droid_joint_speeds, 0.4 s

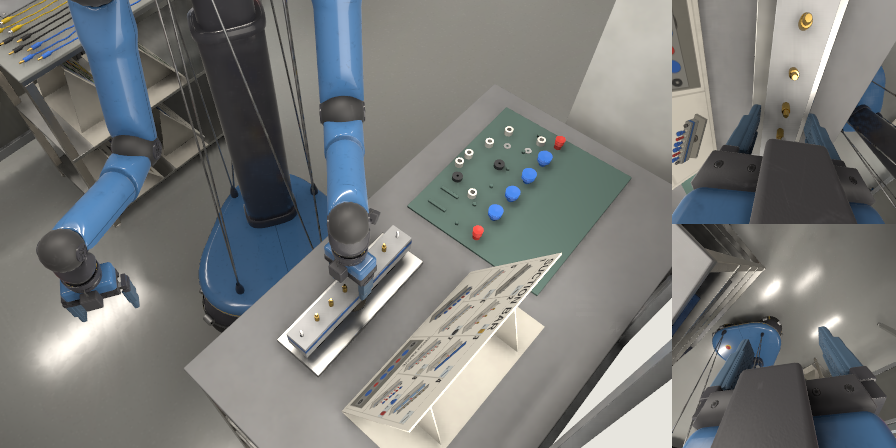R joints 24 9 105 0 -114 -24, 445 -378 115, 0 0 -100, 0 -100 0, 94. L joints -14 17 90 0 -107 -44, 524 106 95, 0 0 -100, -85 -53 0, 64. Torso joints 713. Base. Camera 1078 -38 1207, -53 12 -84, 27 96 -4

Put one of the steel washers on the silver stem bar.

[0.00, 0.00, 0.00, 0.00, 0.00, 0.00, 0.00, 0.06, 0.01, 0.25, 0.00, -0.26, -0.06, 0.71, 0.000, 0.000, 0.000, 0.000]
